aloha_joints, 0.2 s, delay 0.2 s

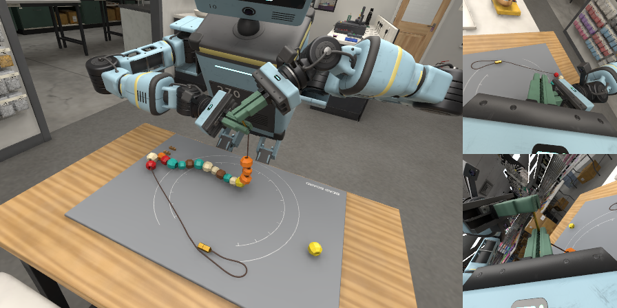R joints 111 25 -90 120 -15 -23 -47, 450 144 194, 30 95 4, 74 -21 -64, 4. L joints 146 62 -93 132 85 -49 50, 484 136 240, 55 -57 -61, -57 -79 22, 4. Torso joints 326. Base. Camera 961 307 475, -78 -29 -56, -42 90 11
[2.553, 1.089, -1.616, 2.311, 1.477, -0.862, 0.865, 0.03, 1.936, 0.428, -1.574, 2.092, -0.263, -0.400, -0.824, 0.03, 0.326, 0.000, 0.000, 0.000]

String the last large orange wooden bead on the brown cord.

[2.553, 1.089, -1.616, 2.311, 1.476, -0.863, 0.866, 0.16, 1.936, 0.428, -1.574, 2.092, -0.264, -0.400, -0.824, 0.00, 0.326, 0.000, 0.000, 0.000]
